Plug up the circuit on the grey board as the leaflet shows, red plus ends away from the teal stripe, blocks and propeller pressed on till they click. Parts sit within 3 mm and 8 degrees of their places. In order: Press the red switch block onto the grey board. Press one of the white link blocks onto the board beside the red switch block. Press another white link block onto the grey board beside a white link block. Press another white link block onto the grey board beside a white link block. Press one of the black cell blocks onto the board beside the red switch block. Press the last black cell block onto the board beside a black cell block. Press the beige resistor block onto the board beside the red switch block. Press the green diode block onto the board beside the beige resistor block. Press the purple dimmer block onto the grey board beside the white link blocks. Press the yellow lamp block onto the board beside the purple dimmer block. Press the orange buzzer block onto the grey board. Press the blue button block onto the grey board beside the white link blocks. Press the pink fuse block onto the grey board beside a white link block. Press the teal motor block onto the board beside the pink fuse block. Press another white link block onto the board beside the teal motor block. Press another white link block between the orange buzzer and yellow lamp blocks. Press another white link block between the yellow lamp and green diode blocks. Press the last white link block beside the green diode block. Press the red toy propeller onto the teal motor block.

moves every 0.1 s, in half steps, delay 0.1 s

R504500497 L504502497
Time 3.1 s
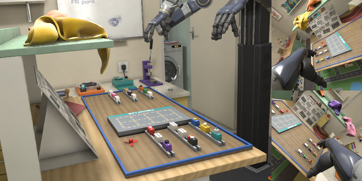C514 R528526634500600500413500450096t515488623i521606624m504606625r487607622l472604602e544512714 L584518524500600500586500550096t515512623i521394624m504394625r487393622l472396602e666520539

hold
L503502499i501500500r500511501l500502501
Li502500500m501500500r500542494l502524507
Li502500500m502500500r502563467l506554496
Lr503551448l507561468
Ll505539455
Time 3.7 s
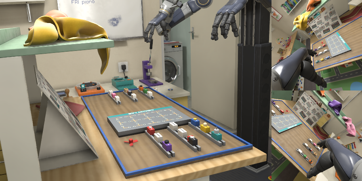C514 R528526634500600500413500450096t515488623i521606624m504606625r487607622l472604602e544512714 L584518524500600500586500550096t515512623i523395624m505394625r488449603l476437606e666520539

Ll501511465
Ll500499484
Lr500499495l500499494
Ll501500497
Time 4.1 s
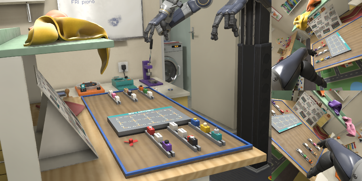C514 R528526634500600500413500450096t515488623i521606624m504606625r487607622l472604602e544512714 L584518524500600500586500550096t515512623i523394624m506394625r490460571l478461563e666520539

Ri501500500r500489501l500498501
Ri502500500m501500500r500458494l502476507 Lr500500499
Ri502500500m502500500r502437467l506446496
Rm502500500r503449447l507439468
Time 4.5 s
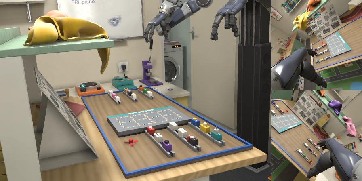C514 R528526634500600500413500450096t515488623i522605624m504606625r487590622l472598605e544512714 L584518524500600500586500550096t515512623i523394624m506394625r490459566l479461560e666520539

Rr502476456l505461455
Rl501488464
Rr500500496l500500486
Rr500500498l501500497
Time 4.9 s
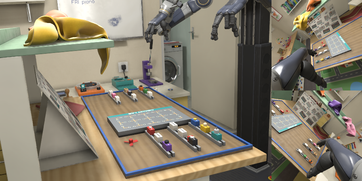C514 R528526634500600500413500450096t515488623i523606624m506606625r490539570l478538564e544512714 L584518524500600500586500550096t515512623i523394624m506394625r490460566l479461560e666520539

R504506500r500500498l501500498 L504508497
R504520500e514526521 L504522497e488514496
R504536497r500500498e512542520 L504538500e488530496
R502546496l500501499e514550521 L503548499e488540496
